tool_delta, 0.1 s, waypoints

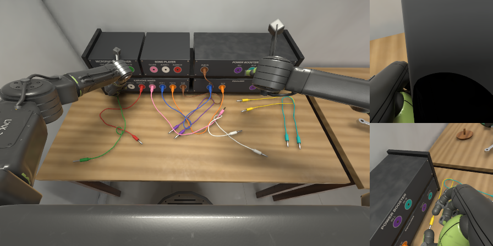R 243 371 433, -23 67 71, 97 17 16, 14, tips 17 27 106, 17 68 108, 6 44 74, -10 40 66, -22 39 59. L -323 586 567, 12 89 44, 98 -18 10, 0, tips 11 -39 103, 18 -58 108, 7 -45 63, -10 -44 55, -22 -42 50. Base. Head 0 58. Camera 640, 0 85 53, 100 0 0

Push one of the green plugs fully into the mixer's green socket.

R500500501500500500501t500500500i500500500m500500500r500500500l500500499 L504502500499500501500t508490495i504516490m500501505r500501502l501502502 B500500500 E502497
